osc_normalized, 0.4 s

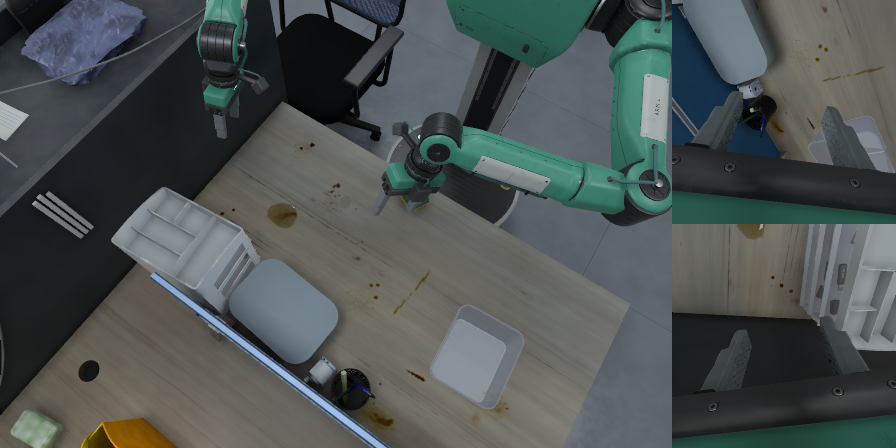R 689 -404 389, 25 3 -97, 91 34 25, 64. L 657 32 396, 36 -13 -92, -70 61 -36, 73. Camera 1065 191 1311, -31 -24 -92, -57 82 -2

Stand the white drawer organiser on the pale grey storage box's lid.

[0.278, -0.036, -0.129, 0.257, -0.143, -0.727, 0.13, 0.133, -0.263, -0.104, -0.334, -0.143, 0.483, -0.11]
